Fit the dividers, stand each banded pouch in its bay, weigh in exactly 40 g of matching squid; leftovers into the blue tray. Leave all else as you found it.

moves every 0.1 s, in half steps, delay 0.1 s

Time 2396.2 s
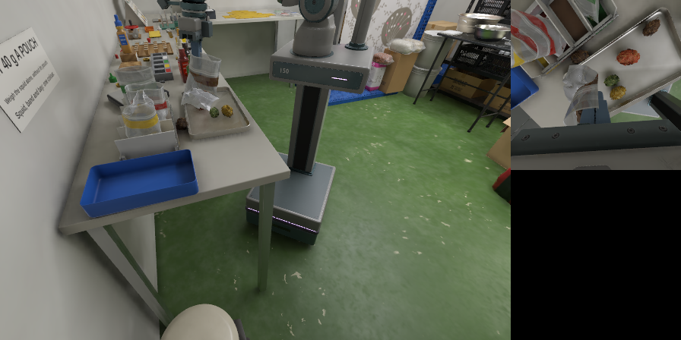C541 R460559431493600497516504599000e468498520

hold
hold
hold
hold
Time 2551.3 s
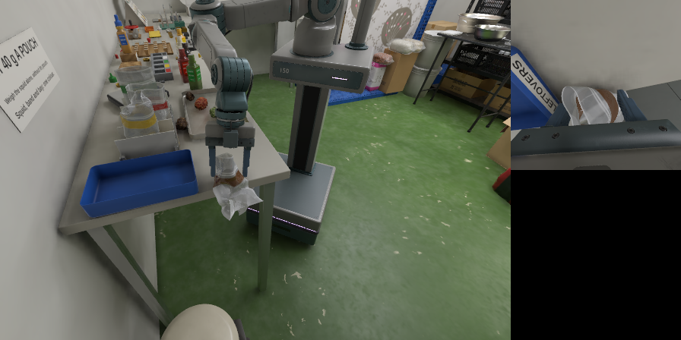C541 R488599356494596472599510512065e466531456

R500498500500500500497
Re499506502
R500500500500500500497
hold
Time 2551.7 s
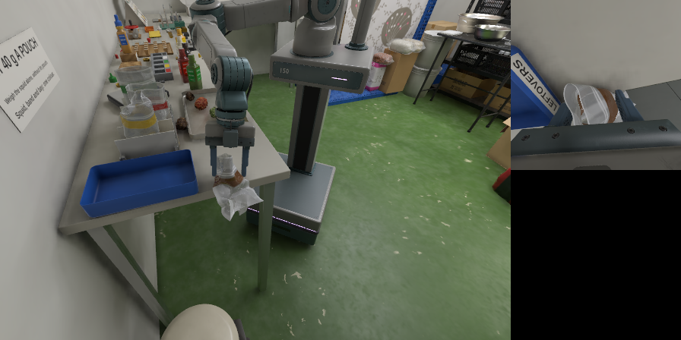C541 R488599356494596472599510512059e466531456

R500500500500500500497
hold
R500500500500500500497
hold
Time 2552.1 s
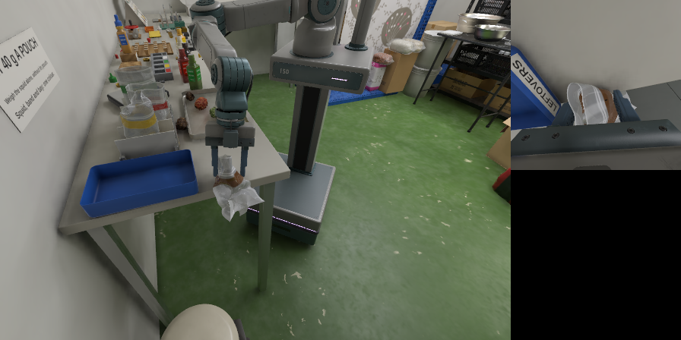C541 R488599356494596472599510512053e466532456

R500500500500500500497
hold
R500500500500500500497
hold
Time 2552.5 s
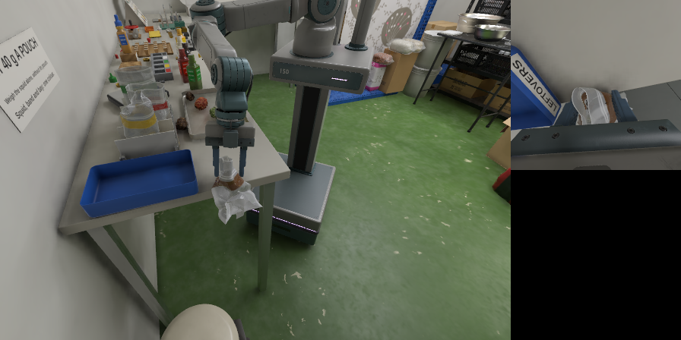C541 R488599356494596472599510512047e466532456

R500500500500500500497
hold
R500500500500500500497
hold
